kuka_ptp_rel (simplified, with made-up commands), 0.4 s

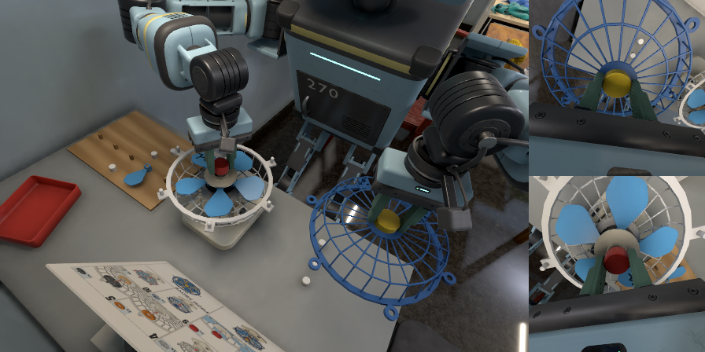R joints 124 31 -88 107 -85 93 -164, 471 -108 197, 1 0 -100, 87 -49 1, 33. L joints 142 50 -96 114 109 -95 78, 448 222 271, 0 -1 -100, 24 -97 1, 38. Torso joints 383. Base. Camera 789 164 644, -59 -31 -75, -55 83 10

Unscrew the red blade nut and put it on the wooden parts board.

R: PTP_REL {A1 1.22, A2 -0.30, A3 1.11, A4 -0.77, A5 1.49, A6 1.41, A7 -0.26}
R: GRIP(0.6)
L: PTP_REL {A1 -0.03, A2 -0.01, A3 -0.01, A4 -0.07, A5 -0.02, A6 0.00, A7 -0.05}
L: GRIP(0.0)
